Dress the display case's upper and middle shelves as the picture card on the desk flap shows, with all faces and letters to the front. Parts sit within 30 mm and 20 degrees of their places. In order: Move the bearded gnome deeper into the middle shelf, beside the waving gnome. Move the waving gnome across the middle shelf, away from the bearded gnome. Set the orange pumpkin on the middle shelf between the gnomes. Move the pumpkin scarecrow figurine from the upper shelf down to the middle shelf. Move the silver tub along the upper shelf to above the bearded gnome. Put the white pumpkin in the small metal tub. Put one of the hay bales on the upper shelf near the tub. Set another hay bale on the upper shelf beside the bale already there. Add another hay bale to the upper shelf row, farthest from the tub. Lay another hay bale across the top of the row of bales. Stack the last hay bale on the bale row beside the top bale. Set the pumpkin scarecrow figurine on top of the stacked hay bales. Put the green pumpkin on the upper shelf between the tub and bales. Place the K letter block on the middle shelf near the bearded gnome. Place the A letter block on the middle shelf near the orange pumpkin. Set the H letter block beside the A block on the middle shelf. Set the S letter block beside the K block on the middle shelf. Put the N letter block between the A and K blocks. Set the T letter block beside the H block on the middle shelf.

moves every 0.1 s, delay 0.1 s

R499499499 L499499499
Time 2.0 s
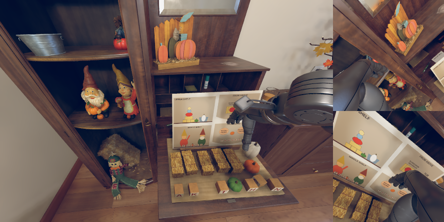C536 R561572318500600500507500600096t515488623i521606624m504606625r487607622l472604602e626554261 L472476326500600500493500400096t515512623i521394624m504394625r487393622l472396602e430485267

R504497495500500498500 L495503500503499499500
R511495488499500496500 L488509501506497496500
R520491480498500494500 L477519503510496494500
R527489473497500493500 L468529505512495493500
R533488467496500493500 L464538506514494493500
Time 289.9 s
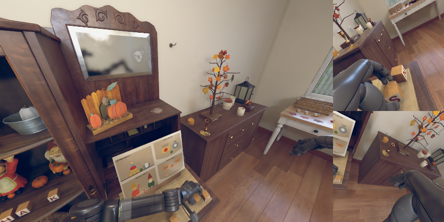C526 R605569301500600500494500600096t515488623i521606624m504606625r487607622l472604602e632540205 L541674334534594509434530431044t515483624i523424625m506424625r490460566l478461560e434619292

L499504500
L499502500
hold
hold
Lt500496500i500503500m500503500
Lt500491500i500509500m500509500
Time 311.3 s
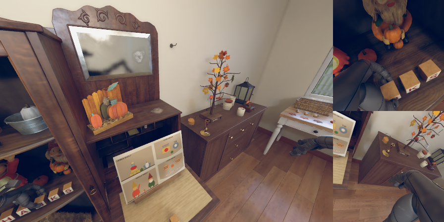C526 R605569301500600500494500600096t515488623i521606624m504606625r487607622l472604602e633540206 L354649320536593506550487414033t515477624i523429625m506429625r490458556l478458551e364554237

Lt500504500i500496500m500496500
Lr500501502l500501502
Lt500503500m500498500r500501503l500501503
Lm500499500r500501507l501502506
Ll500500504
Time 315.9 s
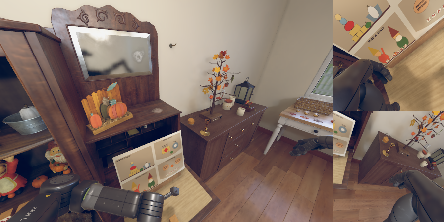C526 R605569301500600500494500600096t515488623i521606624m504606625r487607622l472604602e632540205 L484652308497599486552489415047t514484624i523422625m506422625r490460566l479461559e425598306

L556514507504501507500e574494514
L553515507504501506500e568500504
L546516507503500505500e557504497
L532516505501500503500
L518514503
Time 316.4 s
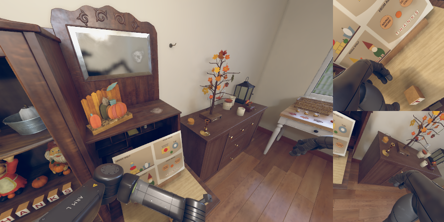C526 R605569301500600500494500600096t515488623i521606624m504606625r487607622l472604602e632540205 L507659312486599491552500414047t514484624i523422625m506422625r490460566l479461559e451597309

L506508501
L501503501
hold
hold
hold
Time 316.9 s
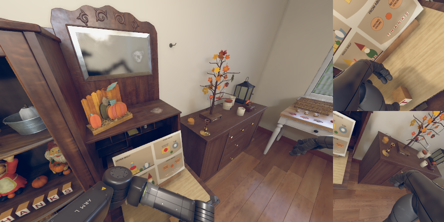C526 R605569301500600500494500600096t515488623i521606624m504606625r487607622l472604602e632540205 L512663312485598491552500414047t514484624i523422625m506422625r490460566l479461559e456599308

hold
hold
L497499499
hold
hold
L499499500
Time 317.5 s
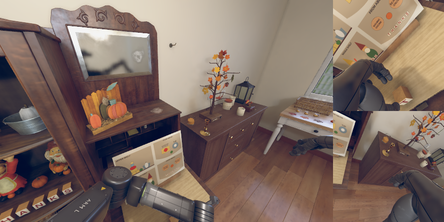C526 R605569301500600500494500600096t515488623i521606624m504606625r487607622l472604602e632540205 L511662312485598491552500414047t514484624i523422625m506422625r490460566l479461559e456599308

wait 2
L498510499
L496520498
L494527497
L495525498
L496522498
L497518499
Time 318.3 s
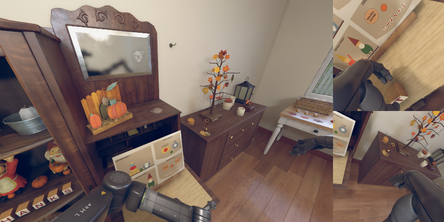C526 R605569301500600500494500600096t515488623i521606624m504606625r487607622l472604602e632540205 L510671311485598491552500414047t515484624i523422625m506422625r490460566l479461559e455603305

L497510499
L498504500
hold
hold
Lt500497500i500502500m500502500
Lt500491500i500508500m500508500
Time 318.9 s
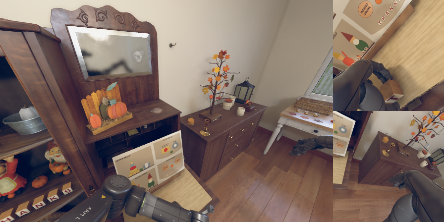C526 R605569301500600500494500600096t515488623i521606624m504606625r487607622l472604602e632540205 L509676311485598491552500414047t515484624i523423625m506422625r490460566l479461559e455605304

Lt500488500i500512500m500512500
Lt501499500i500501500m500501500
Lt501495499i500501499m500501499r500500499l500500499
Lt501489498i500503499m500503499r500500497l500500497
Lt501486497i499507499m500507498l501500497
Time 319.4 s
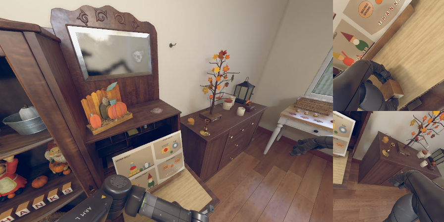C526 R605569301500600500494500600096t515488623i521606624m504606625r487607622l472604602e632540205 L509676311485598491552500414031t515475624i524429625m506429625r490460565l479461558e455605304

Li499507499r500500497
L499498500t501488497i499508498m499507498r500500497l501499498
L499491500l500500498e502494504
L499483500r500500497l500500498
L500480500i500507499r500500497l500500498
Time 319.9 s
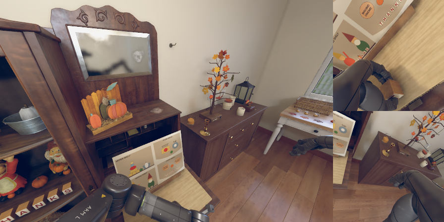C526 R605569301500600500494500600096t515488623i521606624m504606625r487607622l472604602e632540205 L509674311485599491552500414029t515475624i523430625m506430625r490460561l479461555e455605304

L499483500
L499489501t501487497r500499498l500499498
hold
hold
Lr499499499l500499499
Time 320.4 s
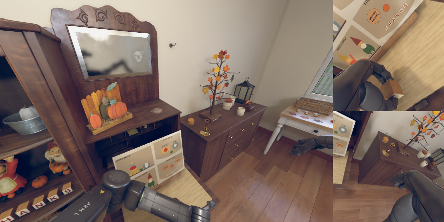C526 R605569301500600500494500600096t515488623i521606624m504606625r487607622l472604602e632540205 L509669311485598491552500414029t515475624i524430625m506430625r490459557l479459552e454602306

hold
L494497499499499499500
L485494498498498497500r500499499
L470491497498498496500
L455491495497497496500e453493504
L445492494497497496500e446484506
L440493493498497497500e445478505
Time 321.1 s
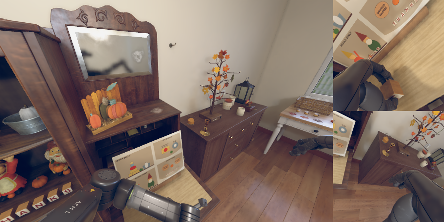C526 R605569301500600500494500600096t515488623i521606624m504606625r487607622l472604602e632540205 L499666309490599488554496416029t515475624i524430625m506430625r490458556l478459551e442601307

L439494493499498498500e444479499
L439494493499498499500e443483492
L439494494e442483486
L439495494501499500500e444482482
L440494495502500501500e446480478
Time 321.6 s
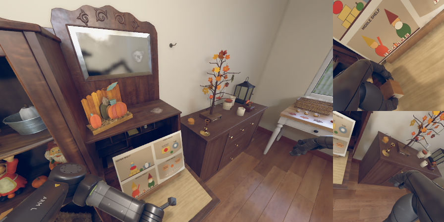C526 R605569301500600500494500600096t515488623i521606624m504606625r487607622l472604602e632540205 L468663306494599486557492418029t515475624i524430625m506430625r490458556l478459551e408589304

L440494495503501502500e447479473
L440493495503501503500e446480466
L439492496504501503500
L440492496504501503500
L440490496504501503500
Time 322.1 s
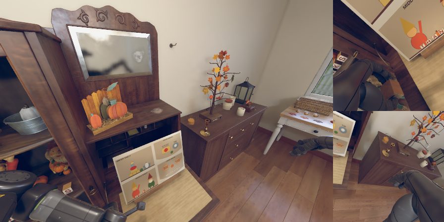C526 R605569301500600500494500600096t515488623i521606624m504606625r487607622l472604602e632540205 L441660304491599491556498417029t515475624i524430625m506430625r490458556l478459551e387582291

L440489495504501503500
L442488495504501503500
L443487495504500503500
L444486496504500503500
L443485496503499503500
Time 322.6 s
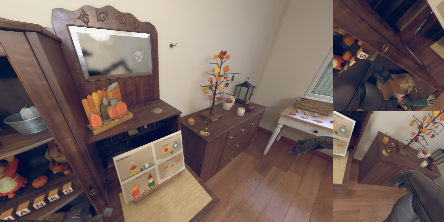C526 R605569301500600500494500600096t515488623i521606624m504606625r487607622l472604602e633540205 L413655302486599498555506416029t515475624i524430625m506430625r490458556l478459551e368569263

L442484497502499503500
L441483497501499503500
L441483497501499503500
L441483497
L442484498500500502500
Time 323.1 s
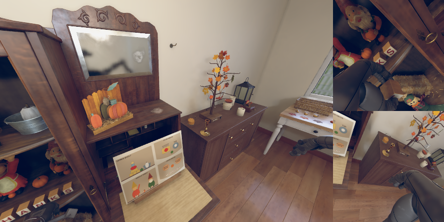C526 R605569301500600500494500600096t515488623i521606624m504606625r487607622l472604602e633540206 L384647300481598501555511417029t515475624i524430625m506430625r490458556l478459551e364558230

L442484499499500501500
L442484500498500501500
L441485501498499500500
L441487501498500500500i498507498m501505499r500499499l500499500
L442489502497500500500
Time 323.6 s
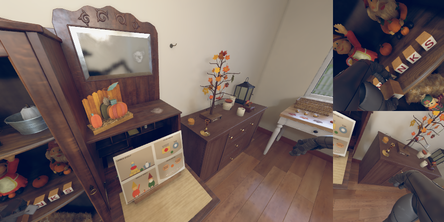C526 R605569301500600500494500600096t515488623i521606624m504606625r487607622l472604602e633540206 L356640299480598499555510417029t515475624i524430625m506430625r490458556l478459551e367550216

L444491502497500499500
L447496502496500499500
L451504502496501498500
L461512503496501498500
L475520503497500497500
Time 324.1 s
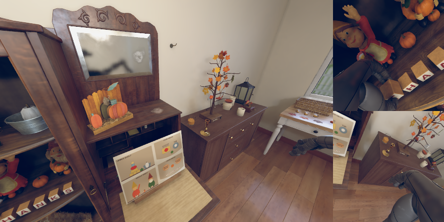C526 R605569301500600500494500600096t515488623i521606624m504606625r487607622l472604602e633540206 L329638299482598493555504416029t515475624i523430625m507430625r490457556l478458551e366545221

L488523502
L497522501
L500517500
L502514501
L501509501
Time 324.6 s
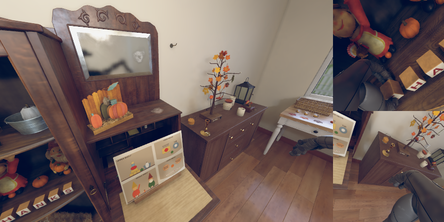C526 R605569301500600500494500600096t515488623i521606624m504606625r487607622l472604602e633540206 L322648300485598491555500416029t515475624i523430625m507430625r490457556l478458551e365549229

hold
L501500501500501500500
hold
hold
hold
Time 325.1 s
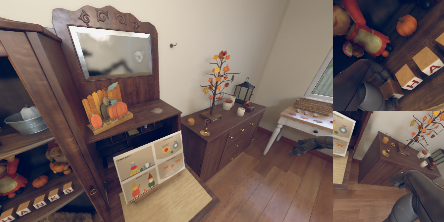C526 R605569301500600500494500600096t515488623i521606624m504606625r487607622l472604602e633540206 L322650300485598491554500416029t515475624i523430625m507430625r490457556l478458551e364550230

hold
L501500501
L502500501
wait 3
Lt501490498i500505499m499504499
Lt500497500i500502500m500502500
Lt500501500i500499500m500499500
Lt500501500i500499500
Lt500502500i500498500m500498500
Lt500502500i500498500m500497500
Lt500506500i500494500m500494500r500501501l500501501
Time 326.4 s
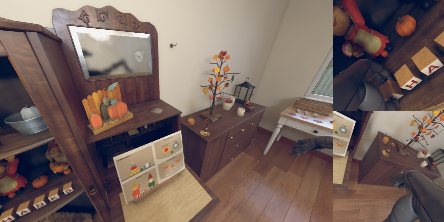C526 R605569301500600500494500600096t515488623i521606624m504606625r487607622l472604602e633540206 L323650300485598491554500416033t514477624i523428625m507428625r490457556l478458551e364550230

Lt500507500m500494500r500501502l500500503
Lr500501505l500501504
Lt501503500i501498500r500501504l501502506
Lr500501506
Lr500501505l500500502
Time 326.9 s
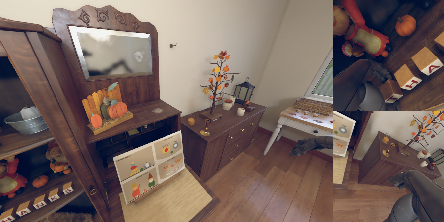C526 R605569301500600500494500600096t515488623i521606624m504606625r487607622l472604602e633540206 L322650300485598491554500416047t515484624i523422625m507422625r490459561l478460556e364550230

Lr500501504l500500502
Lr500500502
L500497501l501501502
L501489501r500500501e501497494
L501480501500499500500e502493490
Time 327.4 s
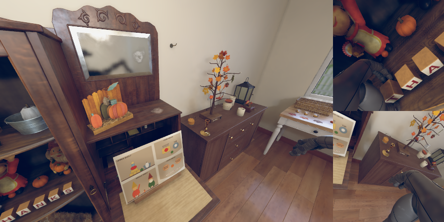C526 R605569301500600500494500600096t515488623i521606624m504606625r487607622l472604602e633540206 L322650300485598491554500416048t515484624i524422625m507421625r490460566l479461560e364550230

L503472501500496500500e503490486
L506469500499493500500
L518470497498488501500
L530473494497484502500
L538471488495484502500
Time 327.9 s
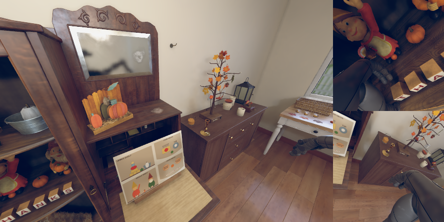C526 R605569301500600500494500600096t515488623i521606624m504606625r487607622l472604602e633540206 L329636298486598487566499425048t515484624i524422625m507421625r490460566l479461560e366545222

L540468482492488500500
L535463475490494495500
L528459472489499490500e513480473
L519455470490503488500e516480469
L513453472493507488500
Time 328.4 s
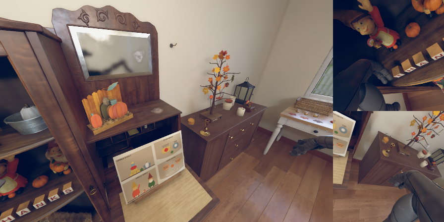C526 R605569301500600500494500600096t515488623i521606624m504606625r487607622l472604602e633540206 L344617286496596472572483433048t515484624i524422625m507421625r490460566l479461560e371537210

L506450474499510489500
L500449477505513491500
L495452482510513495500
L493459486515512498500e522512460
L493467489517510500500e520521462
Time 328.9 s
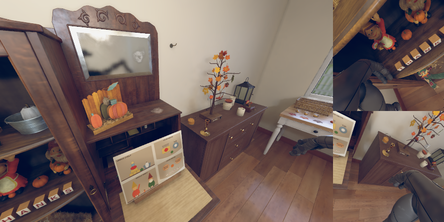C526 R605569301500600500494500600096t515488623i521606624m504606625r487607622l472604602e633540206 L344597276502598478557481420048t515484624i524422625m507421625r490460566l479461560e380532196

L493473489518508502500
L495478489518507503500
L497481488518506503500e520536469
L499485488516506503500e515558474
L500488488514505504500e508578486
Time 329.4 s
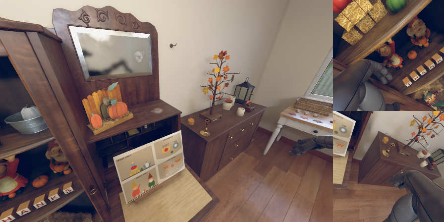C526 R605569301500600500494500600096t515488623i521606624m504606625r487607622l472604602e633540207 L342584270496599511545511412048t515484624i524422625m507421625r490460566l479461560e391550177

L501491489512504504500e503594502
L502492489511503504500e502597517
L504493488511503504500e502594532
L505494486511503504500e503583541
L507494482511504504500e504572549
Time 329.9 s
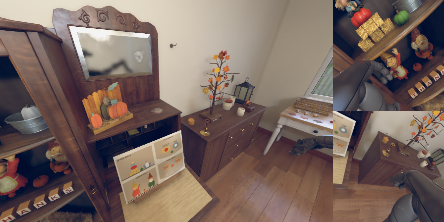C526 R605569301500600500494500600096t515488623i521606624m504606625r487607622l472604602e633540207 L343581265491595529539530413048t515484624i524422625m507421625r490460566l479461560e392587182

L509494477513504505500e505565558
L512495473515505507500e506555562
L514496469516505508500e506543560
L514497469516504508500e504529551
L512498475513502506500e503518539
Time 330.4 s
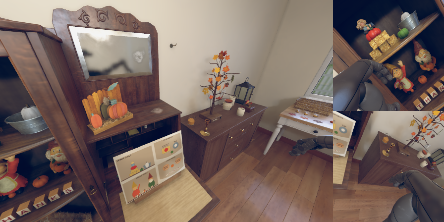C526 R605569301500600500494500600096t515488623i521606624m504606625r487607622l472604602e633540207 L348578253484584552528555421048t515484624i524422625m507421625r490460566l479461560e395617209

L508499485509500504500e501510526
L504499493504499502500
hold
L500499501500500500500
hold
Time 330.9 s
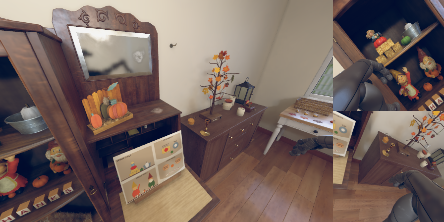C526 R605569301500600500494500600096t515488623i521606624m504606625r487607622l472604602e633540207 L350578247480576561525565428048t515484624i524422625m507421625r490460566l479461560e395622221

hold
hold
hold
hold
hold
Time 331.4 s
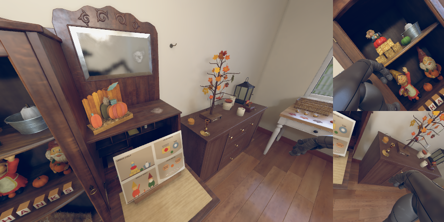C526 R605569301500600500494500600096t515488623i521606624m504606625r487607622l472604602e633540207 L350578248480576562525565428048t515484624i524422625m507421625r490460566l479461560e395622221

hold
hold
hold
hold
hold
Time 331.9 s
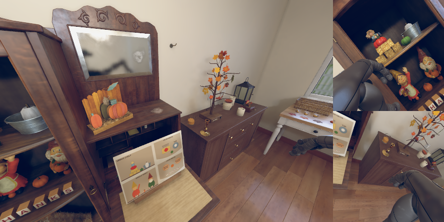C526 R605569301500600500494500600096t515488623i521606624m504606625r487607622l472604602e633540207 L350578248480576562525565428048t515484624i524422625m507421625r490460566l479461560e395622221

done
